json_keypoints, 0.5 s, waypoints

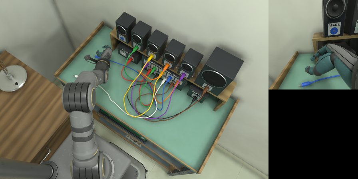R 527 330 105, 25 77 -59, 96 -27 6, 13, tips 12 21 104, 13 58 105, 5 36 62. Base. Camera 111 -148 1062, 32 21 -92, 56 -83 0
{"arm": {"points": [496.7, 238.0, 175.3, 510.9, 334.7, 103.7, 542.8, 325.9, 105.8], "thumb": [12.3, 21.2, 104.4], "index": [12.8, 57.6, 105.3], "middle": [5.2, 36.4, 62.3]}, "base": [0.0, 0.0, 0.000]}

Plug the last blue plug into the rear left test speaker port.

{"arm": {"points": [535.6, 266.6, 112.1, 505.2, 357.3, 37.9, 537.7, 362.1, 37.6], "thumb": [12.4, 21.2, 104.4], "index": [12.7, 57.2, 104.8], "middle": [5.2, 36.6, 62.1]}, "base": [0.0, -0.2, 0.000]}
